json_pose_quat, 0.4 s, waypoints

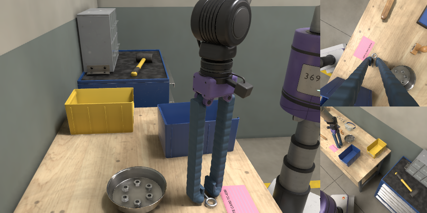R 801 -85 25, 0 0 -100, 92 -38 0, 22. Camera 1260 162 494, -69 -59 -42, -65 76 0
{"arm": {"position": [0.801, -0.085, 0.025], "rotation": [0.001, 0.832, 0.555, 0.000], "gripper": 0.022}}

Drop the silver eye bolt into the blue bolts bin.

{"arm": {"position": [0.801, -0.086, 0.022], "gripper": 0.012}}
